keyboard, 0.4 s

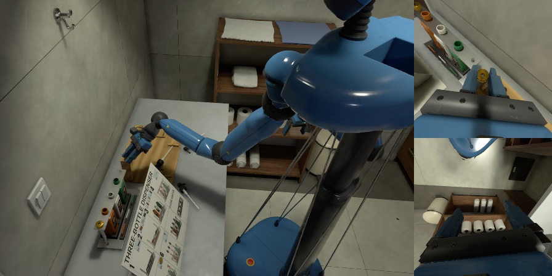R 473 1020 1179, -14 97 20, -97 -9 -22, 94. L -330 974 929, -65 64 -41, -53 0 85, 27. Base. Camera 1979, 2 67 74, 100 -2 0

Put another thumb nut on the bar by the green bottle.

L> a22 r1 s43 q7 x11
